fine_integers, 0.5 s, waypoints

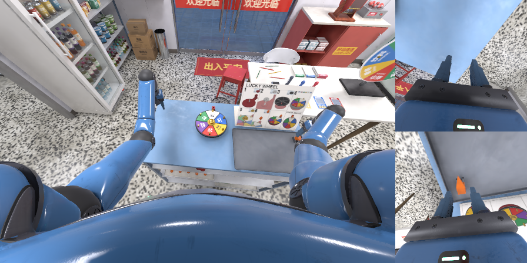R 474 -675 80, -1 0 -100, 14 99 0, 41. L 652 224 164, 0 0 -100, -23 97 0, 44. Base. Camera 97 -2 809, 50 -2 -87, -3 -100 0
47360,-67512,7999,-2210,-31284,30,4135,65243,22380,16436,-3611,31203,-33,4436,0,0,0

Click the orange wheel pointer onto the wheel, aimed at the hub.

47370,-67437,3839,-1599,-31381,41,4135,65238,22371,16445,-3611,31204,-34,4436,4,-19,-2
